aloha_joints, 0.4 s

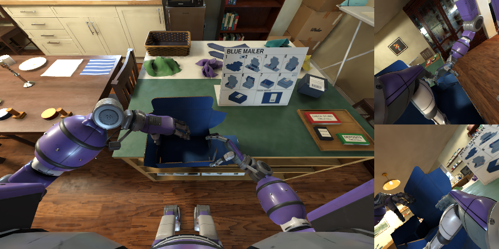R joints -5 22 -6 86 136 -60 -51, 300 -97 73, -4 100 -8, 95 6 31, 96, tips 16 -17 120, 21 94 126, 6 96 125, -6 95 120. L joints 27 45 -31 128 77 -65 -37, 306 54 155, 3 -24 -97, -10 96 -25, 96, tips 15 12 123, 21 -106 124, 4 -106 125, -13 -106 121. Torso joints 516. Base. Head 0 57. Camera 100 0 578, 54 0 -84, 0 -100 0
[0.468, 0.784, -0.545, 2.230, 1.345, -1.130, -0.643, 1.00, 0.015, 0.012, 0.123, 0.021, -0.106, 0.124, 0.004, -0.106, 0.125, -0.013, -0.106, 0.121, -0.089, 0.391, -0.111, 1.500, 2.369, -1.044, -0.888, 1.00, 0.016, -0.017, 0.120, 0.021, 0.094, 0.126, 0.006, 0.096, 0.125, -0.006, 0.095, 0.120, 0.516, 0.000, 0.000, 0.000, 0.000, 0.999]

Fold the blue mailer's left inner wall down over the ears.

[0.104, 0.933, -0.154, 2.059, 1.982, -1.056, -1.265, 1.00, 0.015, 0.012, 0.123, 0.021, -0.106, 0.124, 0.004, -0.105, 0.125, -0.013, -0.107, 0.121, -0.083, 0.396, -0.123, 1.482, 2.362, -1.029, -0.861, 1.00, 0.015, -0.016, 0.120, 0.021, 0.094, 0.126, 0.004, 0.096, 0.125, -0.013, 0.090, 0.121, 0.516, 0.000, 0.000, 0.000, -0.001, 0.999]
